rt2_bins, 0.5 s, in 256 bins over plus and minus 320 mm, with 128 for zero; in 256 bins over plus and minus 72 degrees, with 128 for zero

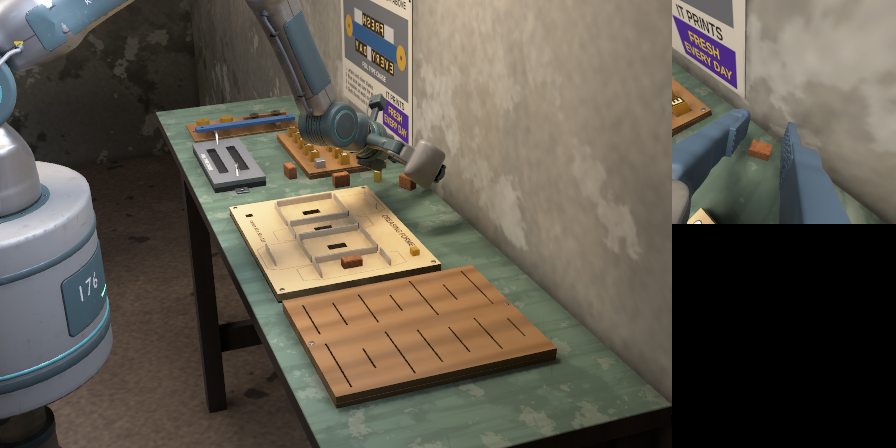R 620 471 45, 56 66 -50, 77 -64 0, 43. Base. Camera 680 -1115 651, -12 90 -42, 99 12 -3

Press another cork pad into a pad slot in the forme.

0 126 130 116 128 128 128 134 128 128 128
